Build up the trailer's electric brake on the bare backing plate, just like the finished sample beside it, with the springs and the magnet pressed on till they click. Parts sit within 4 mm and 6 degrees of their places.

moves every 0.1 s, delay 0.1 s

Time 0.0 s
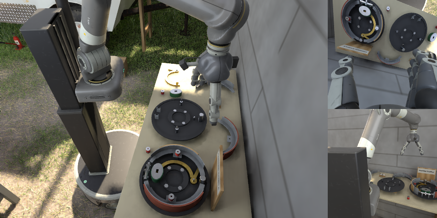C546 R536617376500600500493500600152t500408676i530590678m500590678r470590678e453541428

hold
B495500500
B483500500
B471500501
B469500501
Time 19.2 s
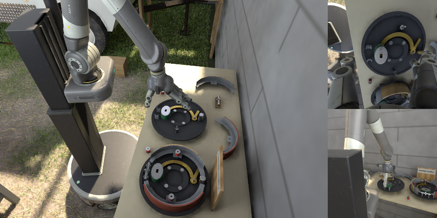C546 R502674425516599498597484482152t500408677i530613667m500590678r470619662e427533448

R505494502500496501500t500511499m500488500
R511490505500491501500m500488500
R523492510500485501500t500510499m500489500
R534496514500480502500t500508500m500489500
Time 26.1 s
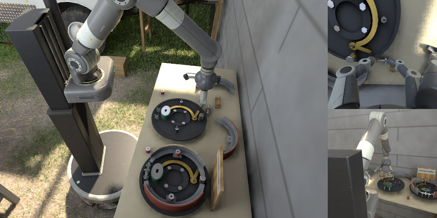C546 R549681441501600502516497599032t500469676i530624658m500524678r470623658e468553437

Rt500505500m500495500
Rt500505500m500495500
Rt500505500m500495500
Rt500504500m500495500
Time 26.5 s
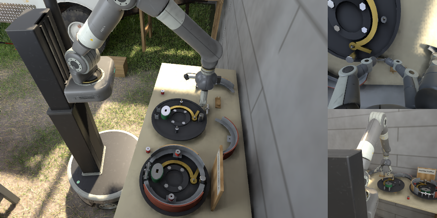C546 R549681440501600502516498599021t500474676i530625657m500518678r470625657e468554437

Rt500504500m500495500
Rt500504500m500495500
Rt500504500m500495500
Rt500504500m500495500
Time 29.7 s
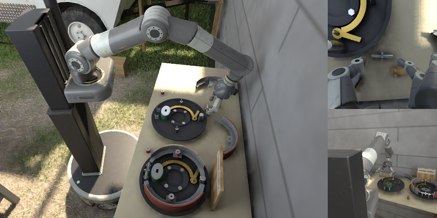C546 R562693442471595509525498597084t500446676i530625657m500552678r470625657e493583437

R495513501
R496511501
R497507501
R498504500
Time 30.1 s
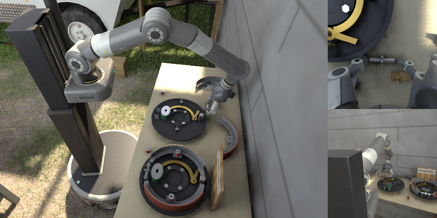C546 R560699443470595509524498597084t500446676i530625657m500552678r470625657e494585437

R499502500
hold
hold
Rt500505500m500495500
hold
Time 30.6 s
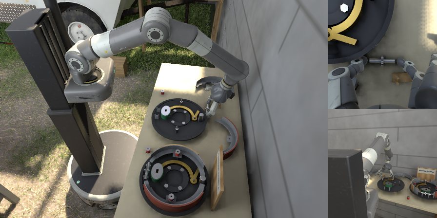C546 R560699443470595509524499597084t500445676i530625657m500552678r470625657e494585437

hold
Rt500505500m500495500
Rt500505500m500495500
Rm500495500
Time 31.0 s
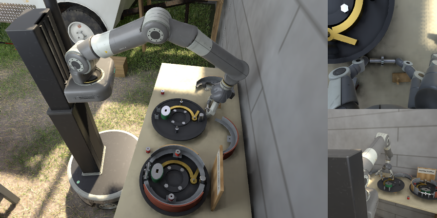C546 R560699443470595509524499597074t500449676i530625657m500547678r470625657e494585437

Rt500505500m500495500
Rt500505500m500499500
Rt500502499m500497499
Rt500506499i500496504m500490498r500496504
Rt500510499i500493506m500482497r500493506
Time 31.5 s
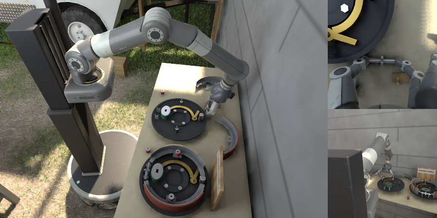C546 R560699443470595509524499597069t500451676i530625657m500544678r470625657e494585437

Rt500513498i500493506m500481496
Rt500514498i500492506r500492506
Ri500492506m500482497r500492506
Ri500492506r500492506
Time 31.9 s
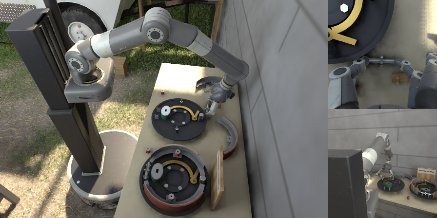C546 R560699443470595509524499597066t500452676i530616664m500542678r470617663e494585437

Ri500492505r500492506
Ri500492505r500492505
R501498499i500492505r500492505
R503494498i500492505m500481496r500492505
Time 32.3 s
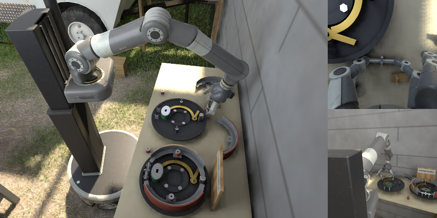C546 R560699443471595509524498597066t500452676i530607670m500542678r470613666e494585436

R506486497499501501500i500493504r500492505
R509478496i500496502r500492505
R505472496499501499500r500492505
R496469498499500498500i500499500r500492505
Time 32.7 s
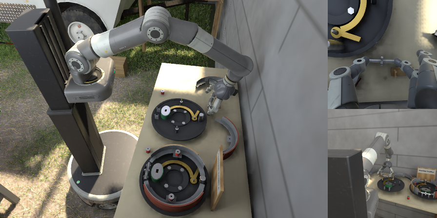C546 R562692442470595509524499597066t500452676i530599675m500542678r470605671e494584437

R483468497499500497500i500498501r500494503
R471471494499499496500
R461477492499499495500i500497501
R456484492499499495500i500498500r500497501
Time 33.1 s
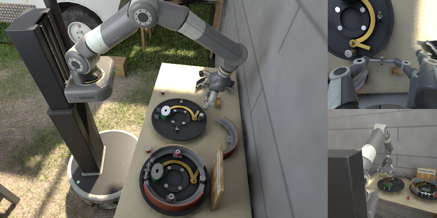C546 R553679440476597507523499597066t500452676i530598676m500542678r470598675e484569436

R455489491499499496500
R455492490499499496500i500499500r500497501
R454494490499498496500
R453494491499498496500
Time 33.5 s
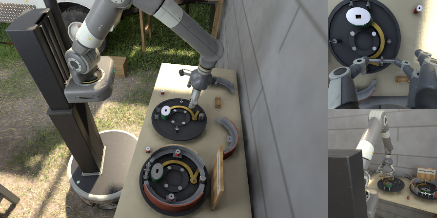C546 R533675435484599505521499598066t500452676i530595676m500542678r470595676e465552436

R454494491499499496500
R454494490499499496500
R454495490499499496500
R454498490499499496500
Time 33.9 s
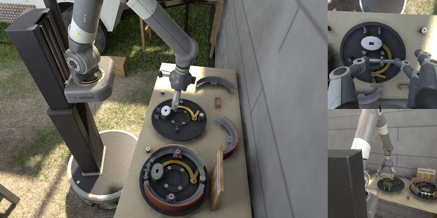C546 R513673431492600503519499598066t500452676i530595676m500542678r470594676e447540439

R457504491499499496500
R462512492499499496500
R472516494500499497500
R486516497500499498500
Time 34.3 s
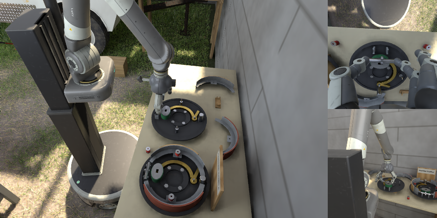C546 R495676427499600502517499599066t500453675i530595676m500542678r470594676e431535443

R495512499
hold
hold
hold
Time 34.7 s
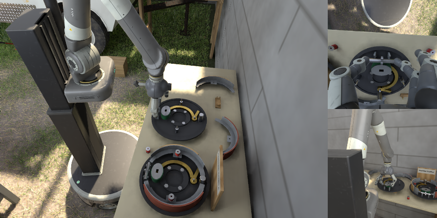C546 R492680426500600502516498599066t500453675i530595676m500542678r470594676e432535443

hold
R501500500
R501501501500499499500
R500503501
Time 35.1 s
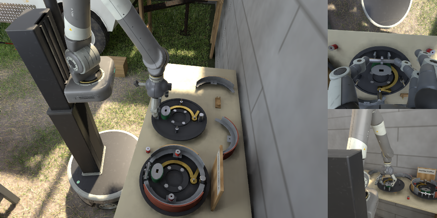C546 R493680426500600502516498599066t500453675i530595676m500542678r470594676e432535442

R500505500
R500505500
R500505500
R500505500
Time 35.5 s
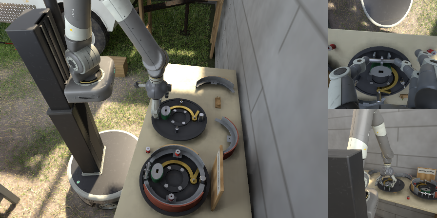C546 R493682427501600502515498599066t500453675i530595676m500542678r470594676e433535442

R500505500
R500505500
R500505500
R500504500
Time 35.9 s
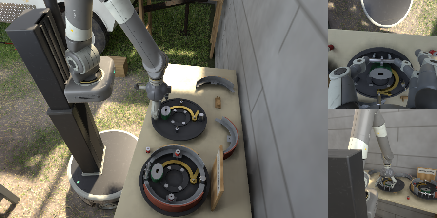C546 R493685427501600502515498599066t500453675i530595676m500542678r470594676e435536441

hold
hold
Rt500511500m500484498
Rt500499504i500499501m500495502r500499501
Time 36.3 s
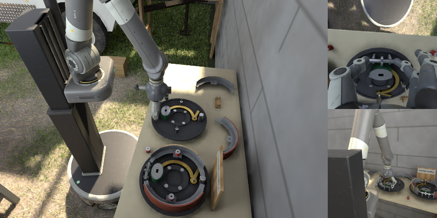C546 R493685427501600502515498599066t500453675i530595676m500542678r470594676e436536440

Rt500479506i500497501m500513504r500498501
Rt500461502i500496502m500533503r500497502
Rt500462498m500542499r500497501
Rt500473496
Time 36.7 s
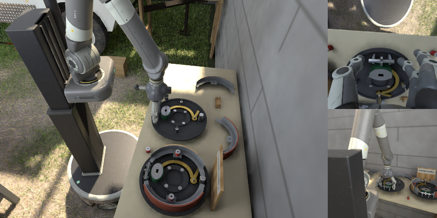C546 R493686427501600502515498599111t500428681i530592677m500563683r470592678e436536440

Rt500488497
Rt500492497m500510497
hold
R500497501t500504498i500493500m500496499r500493500
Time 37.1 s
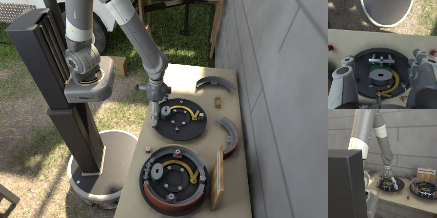C546 R493685427501600502515498599152t500410677i530591678m500588679r470591678e436536440

R501489502t500510499i500488500m500489500r500488500
R506482505t500511499i500488500m500488500r500488500
R514478512t500509499i500489499m500490499r500489499
R523479520t500508500i500489500m500489500r500489500
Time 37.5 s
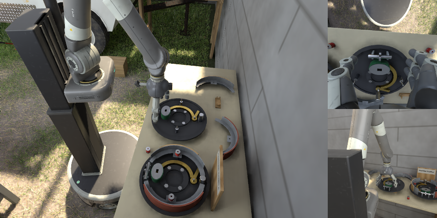C546 R495680428501600501515498599135t500419676i530578678m500577679r470578678e433535442

R530485526t500507500i500489500m500489500r500488500
R534493529499500501500t500507500i500488500m500488500r500488500
R536498531t500507500i500488500m500489500r500488500
R536501531t500507500i500488500m500489500r500488500
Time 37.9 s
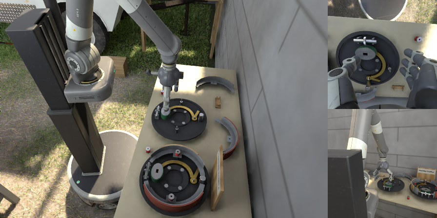C546 R508674440500600500515500599113t500427676i530564678m500564678r470564678e436536445

R535502531t500508500i500488500m500488500r500488500
R534503531t500509500i500488500m500488500r500488500
R535503531499500499500t500510500i500488500m500488500r500488500
R535502531t500511500i500488500m500488500r500488500
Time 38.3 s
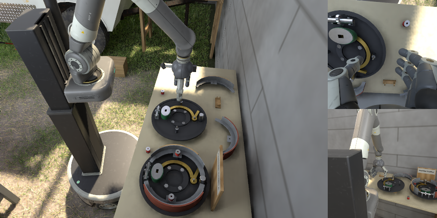C546 R524675454500600500516500599091t500435676i530550678m500550678r470550678e448540445

R535502530t500511500i500488500m500488500r500488500
R535502530t500511500i500488500m500488500r500488500
R535503530500500500500t500510500i500488500m500488500r500488500
R535503531t500511500i500488500m500488500r500488500
